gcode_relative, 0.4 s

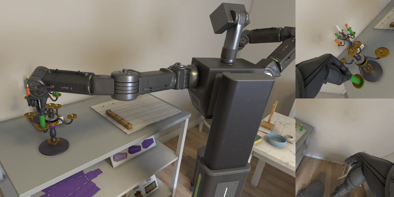R 482 -299 1185, 0 0 -100, 100 0 0, 81, tips 13 -10 103, 18 89 104, 3 90 105, -11 90 102, -24 88 86. L 96 780 1068, 0 0 -100, -91 -42 0, 0, tips 13 -34 104, 20 -42 105, 4 -44 105, -8 -35 47, -18 -35 43. Base. Camera -803 594 1543, 87 -25 -42, -24 -97 9

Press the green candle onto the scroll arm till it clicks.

T1 G91 G1 X-0.3 Y0.2 Z0.2 A-0.1 B-0.1 C0.0 S80.6
T2 G91 G1 X0.4 Y-0.8 Z-1.1
